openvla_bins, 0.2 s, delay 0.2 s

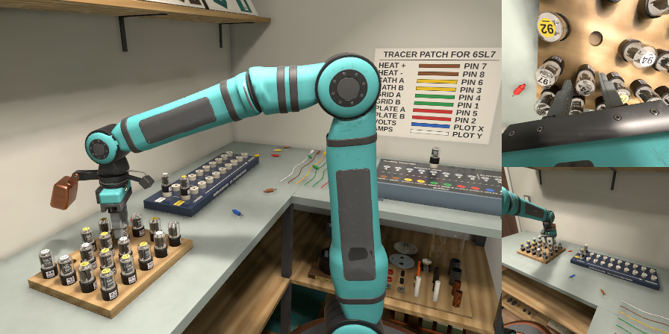R -331 157 928, 1 94 33, 7 33 -94, 42. Base. Camera 514, -2 -95 -33

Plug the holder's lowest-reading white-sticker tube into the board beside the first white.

128 128 128 128 128 128 98 128 128 128
